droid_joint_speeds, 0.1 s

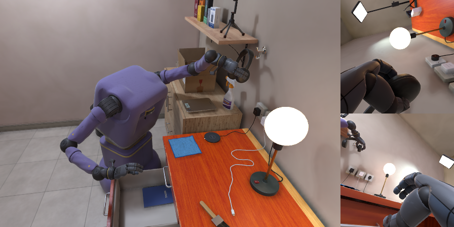R joints -18 48 30 112 -12 31 90, 509 -414 387, 68 60 -42, 55 -5 83, 48, tips 17 8 106, 26 72 107, 7 72 107. L joints 134 12 -68 57 42 -64 -20, 811 134 795, 75 50 -43, -62 75 -23, 27, tips 17 -15 106, 26 -58 107, 7 -58 107. Torso joints 89. Camera 1053 -959 1224, -45 71 -54, 84 54 1

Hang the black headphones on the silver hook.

[-0.27, -0.14, 0.13, -0.48, -0.06, 0.57, -0.18, 0.42, 0.000, 0.000, 0.000, 0.000, 0.000, 0.000, 0.000, 0.000, 0.000, 0.05, 0.05, -0.16, -0.13, -0.08, 0.06, -0.51, 0.85, 0.000, 0.000, 0.000, 0.000, 0.000, 0.000, 0.000, 0.000, 0.000, 0.000]
